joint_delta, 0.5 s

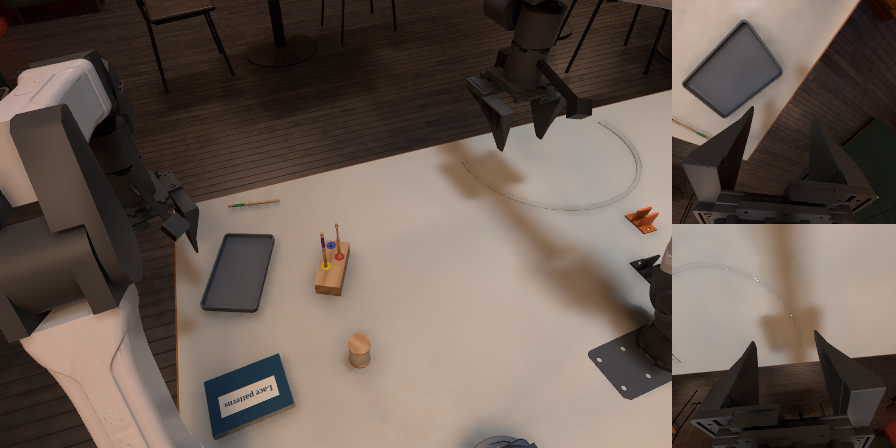R joints 0 23 77 78 89 0, 399 -297 122, 4 1 -100, 0 100 1, 75. L joints 1 30 72 82 92 16, 407 290 98, -7 3 -100, -27 96 5, 75. Camera -18 169 544, 64 -20 -74, -36 -93 -6

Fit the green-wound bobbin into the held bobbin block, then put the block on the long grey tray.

L492501503471487690500
